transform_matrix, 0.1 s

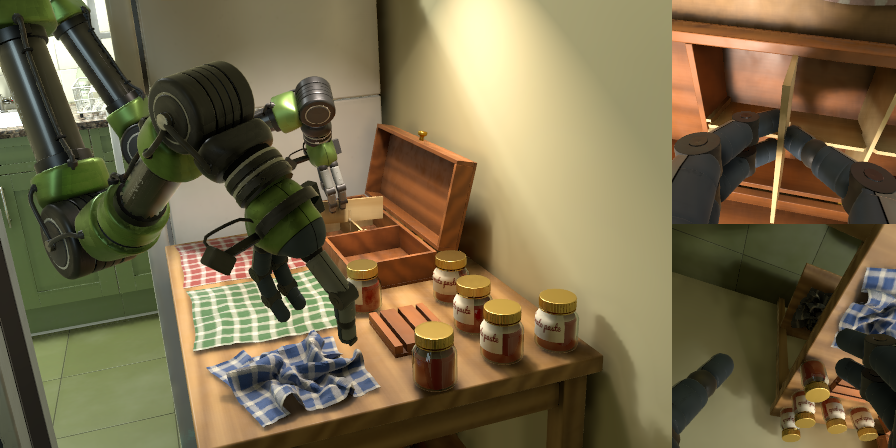R 385 -622 213, 23 12 -97, -45 89 0, 72, tips 0 -45 145, 12 44 147, -12 44 147. L 591 102 96, 17 -12 -98, -2 99 -12, 0, tips 0 7 145, 12 -7 147, -12 -8 146. Base. Camera 267 -1223 522, 22 92 -33, 96 -26 -7
right matrix: -0.862 -0.451 0.230 0.385 -0.436 0.893 0.115 -0.622 -0.257 -0.001 -0.966 0.213; gripper: 0.072; thumb: 0.000 -0.045 0.145; index: 0.012 0.044 0.147; middle: -0.012 0.044 0.147
left matrix: -0.984 -0.023 0.174 0.591 -0.044 0.992 -0.116 0.102 -0.170 -0.122 -0.978 0.096; gripper: 0.000; thumb: 0.000 0.007 0.145; index: 0.012 -0.007 0.147; middle: -0.012 -0.008 0.146
base: 0.000 0.000 0.000

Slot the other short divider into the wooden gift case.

right matrix: -0.862 -0.451 0.230 0.385 -0.436 0.893 0.115 -0.621 -0.257 -0.001 -0.966 0.213; index: 0.012 0.045 0.146; middle: -0.012 0.045 0.146
left matrix: -0.985 -0.023 0.172 0.590 -0.043 0.992 -0.116 0.103 -0.168 -0.122 -0.978 0.087; thumb: 0.000 -0.019 0.130; index: 0.012 0.018 0.133; middle: -0.012 0.016 0.132
